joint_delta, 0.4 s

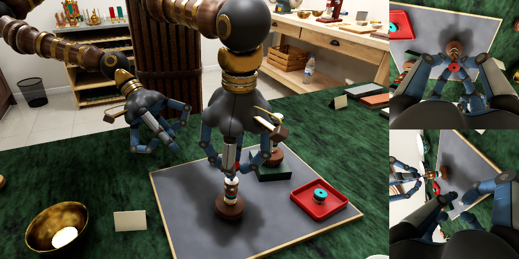R joints 33 71 -111 105 22 -36 -81, 721 107 122, 53 59 -62, -81 11 -58, 15, tips 0 0 178, 35 0 132, 0 34 132, -34 0 132. L joints -30 77 85 64 -76 -88 130, 852 252 169, 0 0 -100, 96 -29 0, 27, tips 0 23 178, 23 1 177, -1 -23 178, -23 1 178. Torso joints 420. Base. Camera 1256 190 527, -83 -4 -55, -2 100 -3

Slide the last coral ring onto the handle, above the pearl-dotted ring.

R500500500500500500500499i500500500m500500500r500500500 L499495502500504505500485t500498499i494500497m500505498r505500498 B500500500
